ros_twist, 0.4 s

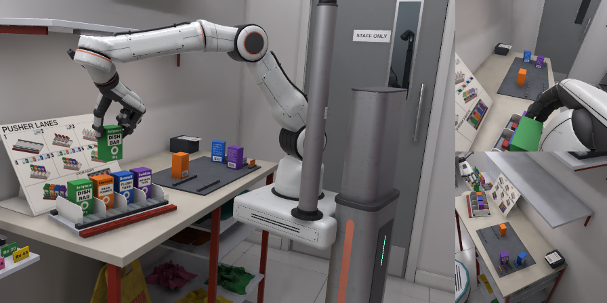R 471 424 272, 40 -1 -91, 0 -100 1, 53, tips 21 28 176, 34 102 178, 9 102 178, -15 61 79, -31 59 72. Base. Camera -583 1187 513, 61 -76 -22, -77 -63 5

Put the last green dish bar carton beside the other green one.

twist: {linear: {x: -0.061, y: 0.178, z: -0.058}, angular: {x: -0.01, y: -0.01, z: -0.10}}
gripper: {position: 0.039}
thumb: {thumb_x: 0.000, thumb_y: 0.000, thumb_z: 0.000}
index: {index_x: 0.000, index_y: 0.000, index_z: 0.000}
middle: {middle_x: 0.000, middle_y: 0.000, middle_z: 0.000}
ring: {ring_x: 0.000, ring_y: 0.000, ring_z: 0.000}
little: {little_x: 0.000, little_y: 0.000, little_z: 0.000}
cmd_vel: {linear: {x: 0.000, y: 0.000}, angular: {z: 0.000}}
